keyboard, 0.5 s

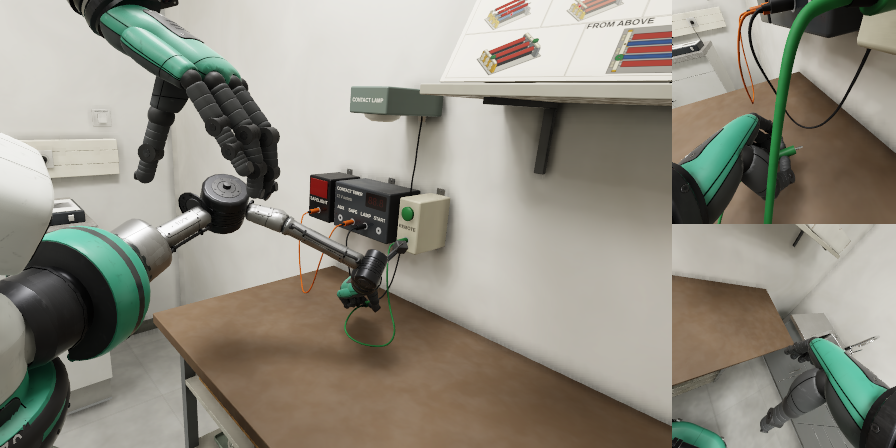R -114 68 379, 0 100 0, 98 0 -21, 96, tips 15 -12 123, 21 106 124, 4 106 125, -13 107 122, -28 104 102. L 104 485 973, 36 88 31, 61 3 -79, 2, tips 18 -34 106, 19 -58 108, 7 -44 67, -10 -41 59, -21 -41 54. Base. Camera 531, 1 27 96, 100 -5 0

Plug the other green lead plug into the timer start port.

L> a76 r76 s37 i3 q1 j4 x2 thumb 1 -3 -1 index 1 4 -1 middle 0 -1 -3 ring 0 -2 -2 little 0 -1 -2
